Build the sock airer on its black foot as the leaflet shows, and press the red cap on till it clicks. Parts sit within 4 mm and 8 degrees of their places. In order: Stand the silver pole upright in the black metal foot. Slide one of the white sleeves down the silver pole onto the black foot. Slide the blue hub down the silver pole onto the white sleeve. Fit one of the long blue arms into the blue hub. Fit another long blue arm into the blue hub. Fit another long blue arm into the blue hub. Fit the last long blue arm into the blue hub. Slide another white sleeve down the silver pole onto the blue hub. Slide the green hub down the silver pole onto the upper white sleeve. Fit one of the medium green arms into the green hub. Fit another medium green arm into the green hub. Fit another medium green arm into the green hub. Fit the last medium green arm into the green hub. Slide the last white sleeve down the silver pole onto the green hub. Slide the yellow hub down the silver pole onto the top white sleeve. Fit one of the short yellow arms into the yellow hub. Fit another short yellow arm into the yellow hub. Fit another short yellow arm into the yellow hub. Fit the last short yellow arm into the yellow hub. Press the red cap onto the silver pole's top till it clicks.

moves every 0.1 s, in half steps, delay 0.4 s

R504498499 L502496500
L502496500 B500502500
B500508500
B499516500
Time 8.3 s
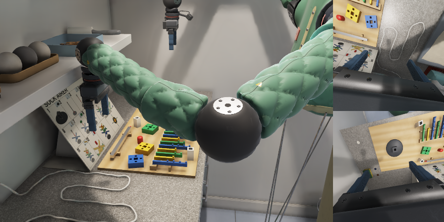C524 R505577622500600500488500401110e597446669 L446602465500600500488500401110e530561371

B499524500
B499531500
B498537500
B498544500
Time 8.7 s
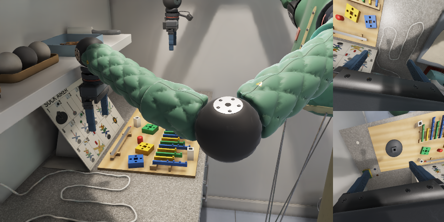C524 R505578621500600500488500401110e597446668 L446602463500600500488500401110e530561369

B498549500
B498553500
B498556500
B498556500
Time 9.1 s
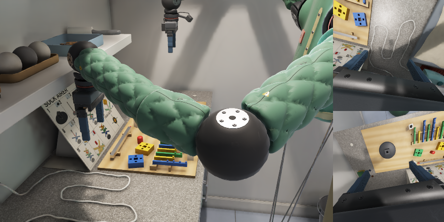C524 R504577605500600500488500401110e595445655 L444602448500600500488500401110e530561356

B497558500
B497558500
B498554500
B498552501
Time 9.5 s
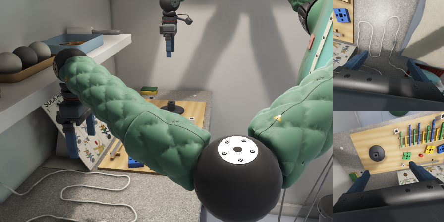C524 R502577583500600500488500401110e594446633 L442602425500600500487500401110e527561334

B498548500
B498543500
B498537500
B499531500
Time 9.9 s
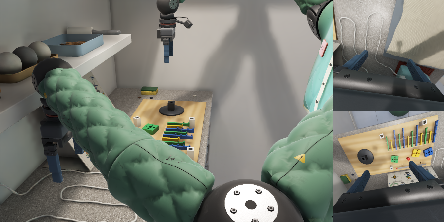C524 R500577558500600500488500401110e592446608 L440602400500600500487500401110e525561310

B499523500
B499515500
R503498504 B500506500
R503498506
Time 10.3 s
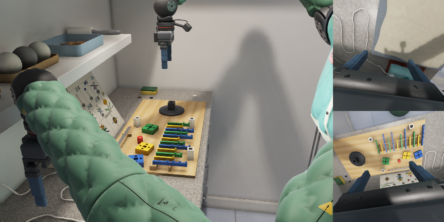C524 R498577540500600500488500401110e590446590 L439603383500600500487500401110e523561291

L503496506
hold
hold
hold
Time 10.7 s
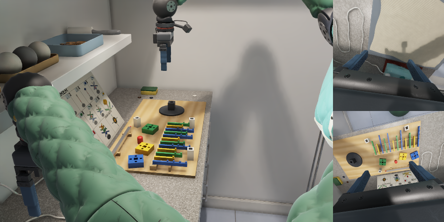C524 R498577534500600500488500401110e590446583 L438603377500600500487500401110e523561284

R503496495 E495500
E473500
E441500
L503496504 E409500
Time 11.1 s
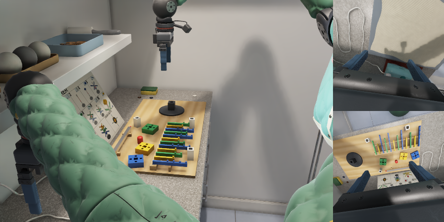C524 R498577536500600500488500401110e589446582 L438602378500600500487500401110e523561284

E390500
E390500
E411500
E444500
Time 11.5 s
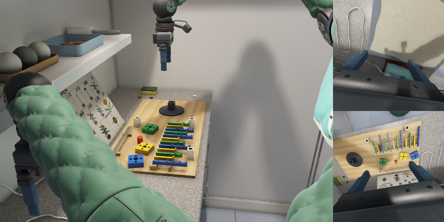C524 R498577535500600500488500401110e589446582 L438602378500600500487500401110e523561284

hold
hold
hold
hold
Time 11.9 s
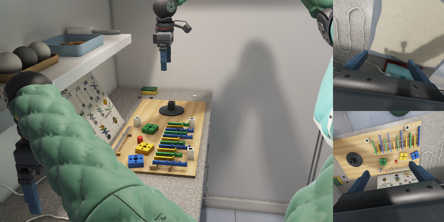C524 R498577535500600500488500401110e590446582 L439602378500600500487500401110e523561284

hold
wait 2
R503496503500502500500
R504496507500504500500
R506494511500508500500e489512506
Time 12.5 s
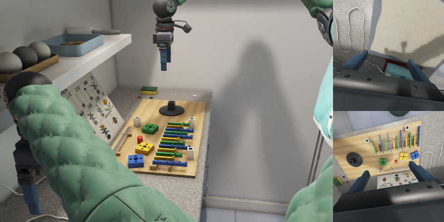C524 R498577535500600500488500401110e590446582 L438602378500600500487500401110e523561284

R509492517501512501500e496514510
R512490522501516501500e500514511
R515490528501520501500e503514514
R515490534501524501500e507516518
R518490536501528501500e512518520
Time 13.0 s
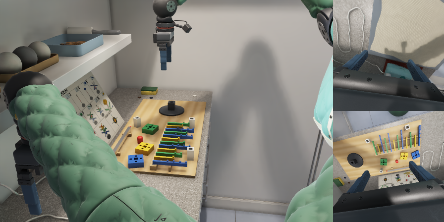C524 R498577537500600500484500401110e591446583 L438602378500600500487500401110e523561284

R519488541501530501500e516520524
R522488543501534501500e519522527
R523490548501538501500e523524528
R526490548501540501500e526528528
